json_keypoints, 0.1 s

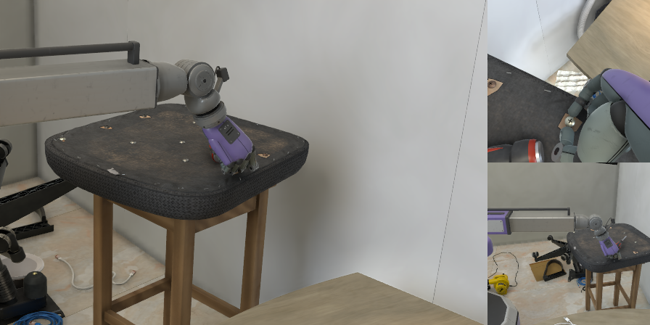R 550 738 213, -24 53 -82, 92 -15 -37, 1, tips 17 32 104, 18 64 105, 7 33 74, -7 29 66, -18 31 59. Camera 964 -712 783, -24 90 -35, 96 28 7
{"arm": {"points": [579.2, 674.9, 310.9, 540.5, 739.6, 216.9, 559.9, 736.5, 209.2], "thumb": [16.8, 32.2, 103.9], "index": [18.3, 63.6, 105.2], "middle": [6.6, 33.1, 73.5], "ring": [-7.4, 29.0, 65.9], "little": [-17.9, 30.8, 58.6]}}

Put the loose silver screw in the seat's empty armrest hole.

{"arm": {"points": [587.0, 703.5, 323.0, 540.0, 731.4, 215.6, 560.5, 737.8, 210.6], "thumb": [16.8, 31.6, 103.3], "index": [18.0, 64.4, 105.4], "middle": [6.6, 33.0, 73.3], "ring": [-7.6, 29.1, 65.0], "little": [-17.6, 30.8, 58.6]}}
